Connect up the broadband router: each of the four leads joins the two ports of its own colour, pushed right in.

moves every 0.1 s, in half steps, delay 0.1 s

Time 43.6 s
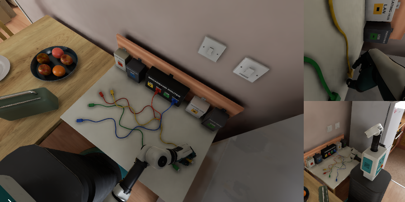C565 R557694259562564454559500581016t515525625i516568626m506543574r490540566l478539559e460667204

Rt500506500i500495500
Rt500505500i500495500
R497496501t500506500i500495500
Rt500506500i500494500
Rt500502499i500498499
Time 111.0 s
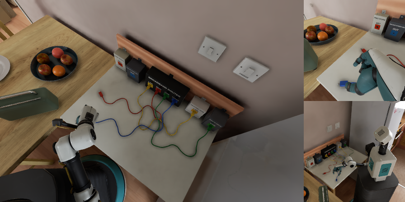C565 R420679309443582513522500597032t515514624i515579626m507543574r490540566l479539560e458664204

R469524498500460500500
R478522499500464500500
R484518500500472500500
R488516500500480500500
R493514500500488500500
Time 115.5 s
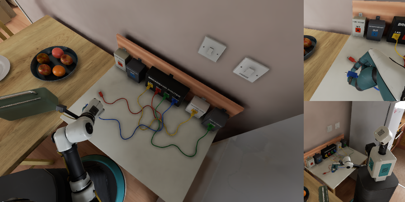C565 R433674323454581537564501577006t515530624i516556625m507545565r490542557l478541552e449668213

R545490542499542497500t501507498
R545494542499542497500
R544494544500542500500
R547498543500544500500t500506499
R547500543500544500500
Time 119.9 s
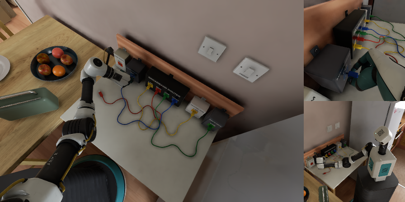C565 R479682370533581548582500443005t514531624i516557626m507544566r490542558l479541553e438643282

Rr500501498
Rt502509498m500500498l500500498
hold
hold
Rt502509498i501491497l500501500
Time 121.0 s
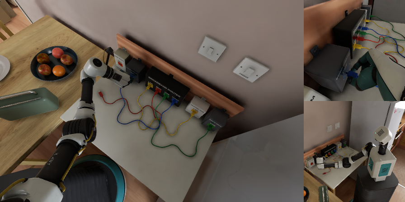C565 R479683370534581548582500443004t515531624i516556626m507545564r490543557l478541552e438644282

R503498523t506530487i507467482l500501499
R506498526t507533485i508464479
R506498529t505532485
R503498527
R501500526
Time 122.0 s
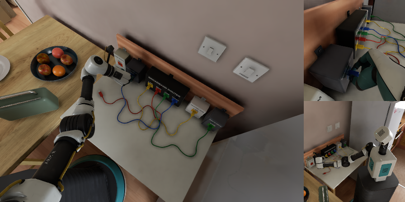C565 R480682372534581548582500442002t514535623i516559626m507545563r490543556l478542551e438641285

hold
hold
R500498500t503522491i505472488
Rt501507498i502492498
Rt500499500i500502500
R500498500t500497500i499503500
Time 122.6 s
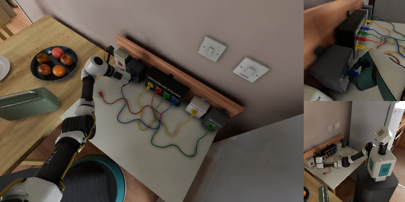C565 R480682372534581548582500443003t514534623i516560627m507545563r490543556l478542551e438641284

Rt500495500i499506499m500500501
Rt501491501i499509499m500499505r500498504l500499501
Rt501494501i499506499m500499504r500499504l501498505
Rt501498501i500502500m499499507r500499503l501497505
Rr500499506l501499505
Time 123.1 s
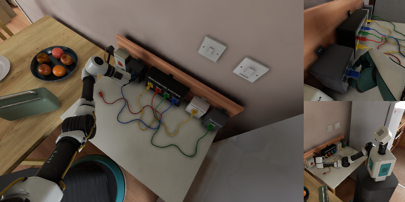C565 R480683372533581548582500443016t514525624i515569625m507544567r490541560l478540554e438641284

Rm499500505l500499504
R498492496t500494500i500505500m500500502l500500503
R493474492500498500500t500488500i500511500m500500502r500500502
R488454481500492500500
R481444468500482500500m500501501
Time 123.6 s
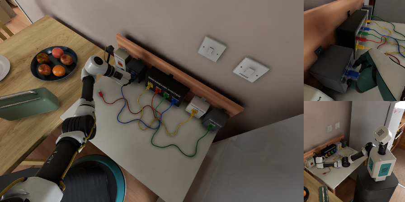C565 R480681372533581548582500443022t515521624i515573626m506543573r490540565l478539559e438642284

R477442456501474498500
R470446444501468498500
R464454431501464498500
R460466421500462500500
R458480420501462498500
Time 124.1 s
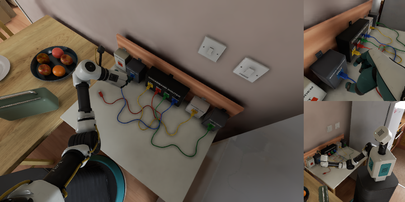C565 R473669360521581555594500465032t515514624i515579626m506544574r490540566l478539559e443657264

R461490427503464499500
R469498438502468501500
R479502453500476500500
R483504465500482500500
R489504480500490500500
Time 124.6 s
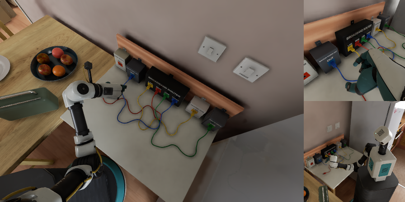C565 R465668345506580559599500490032t515514624i515579626m506544574r490540566l478539559e445665247

R494500490
hold
hold
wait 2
B503499505
B510495519
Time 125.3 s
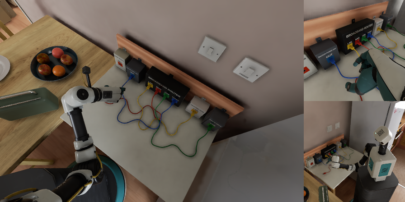C565 R464668343504581559600500493032t515514624i515579626m506544574r490540566l478539559e445665246

R497498501 B519491538
B526488551
B527488551
B521490540
B511494522
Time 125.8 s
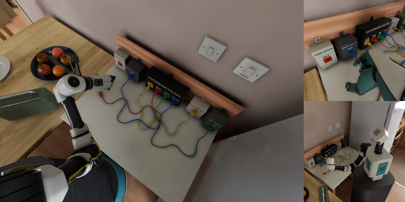C565 R445669364496581559600500507032t515514624i515579626m506544574r490540566l478539559e440665265

hold
hold
hold
hold
hold
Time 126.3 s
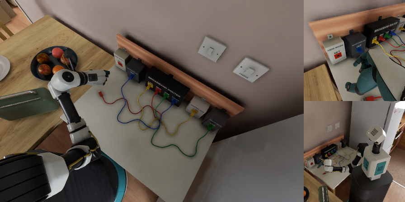C565 R442668365494580559600500509032t515514624i515579626m506544574r490540566l478539559e439665266

hold
hold
hold
R496508479500492500500
R493524461500482500500
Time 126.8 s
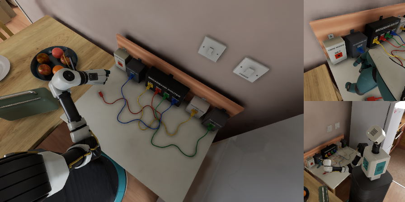C565 R442668366494580559600500510032t515514624i515579626m506544574r490540566l478539559e440666265

R488540440500472500500
R487542430500464500500
R487542430500460500500
R488538440500460500500
R492534458500464500500
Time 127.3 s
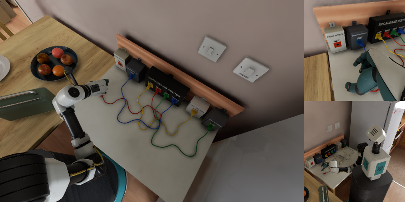C565 R439678352480581555594500535032t515514624i515579626m506544574r490540566l478539559e449668243

R493530473500470500500
R496524486500478500500
R497518494500484500500
R499510497
hold
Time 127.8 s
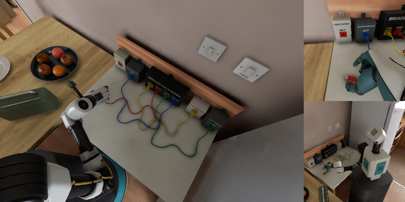C565 R437685347469581550585500553032t515514624i515579626m506544574r490540566l478539559e458666236

R498498499
hold
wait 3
R498498503
hold
hold
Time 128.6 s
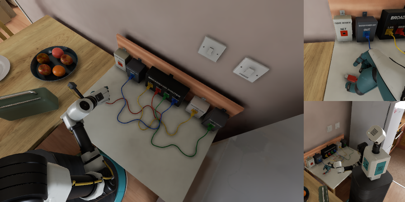C565 R438685347468581550585500553032t515514624i515579626m506544574r490540566l478539559e458666236

hold
R498512499t500506500i500495500
R498524499
R498534499i500494500
R498532499t500504500i500493500
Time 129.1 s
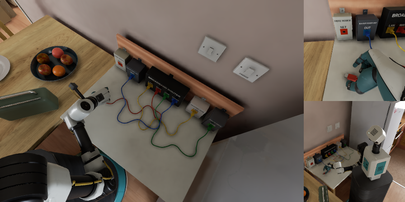C565 R438689347468581550585500553025t515520624i515574626m506544574r490540566l478539559e458666235

R498526499t500504500i500493500
R498516499t500504500i500493500
R497506501t500504500i500493500
Rt500504500i500493500
Rt500505500i500493500
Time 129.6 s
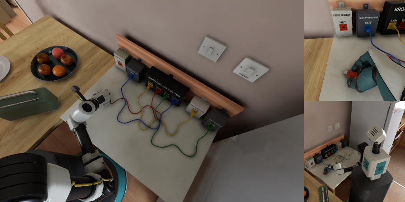C565 R437693347468581550585500553014t515525625i515564626m506544574r490540566l478539559e457666234

Rt500505500i501493500
Rt500505500i501493500
Rt500505500i501493500
Rt500502499i501496498
Rt500506498i501492497m500500499r500500499
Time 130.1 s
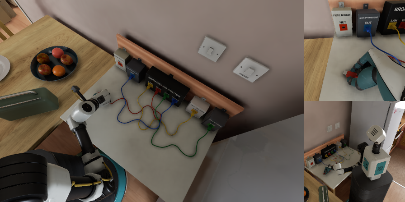C565 R438693347468581550585500553006t515529625i516557627m506544574r490540566l478539559e457666234

Rt501510497i502490496m500500497r500500497l501500497
Rt500507498i500494498
Rm500500497r500500497
Rm500500497r500500497l500500498
Ri501494498m500500497
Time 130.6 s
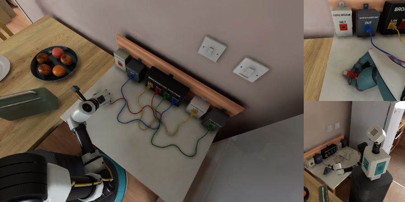C565 R437693347468581550585500553006t515529624i516556626m506544570r491540562l479539556e457666234

R497484501500502500500
R499462502500506500500m500500497r499501498l500501499
R499440506500516500500
R502434513501530498500
R503436523501540498500
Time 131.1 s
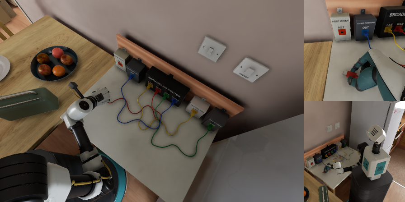C565 R438685348473581553589500545006t515529624i516556626m506544566r490541560l478540554e453667238

R505446531500544500500t501507499i501493498r500501499l500500499
R508456537500544500500t501508498i501492497m500500499l500501499
R513468542500544500500t501507499i501493498r500501498l500501498
R519476548500544500500i501494498r500501499l501500499
R521484551498544499500l501500500
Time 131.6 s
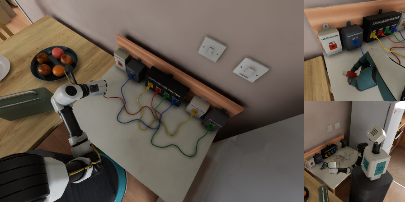C565 R441676357492580559599500514006t515529624i516556626m506544565r490542558l478541552e442668252

R524492555498544499500
R524500558500546500500m500500501r500500501
R526508559500544500500
R528512560500544500500
R529516558500544500500
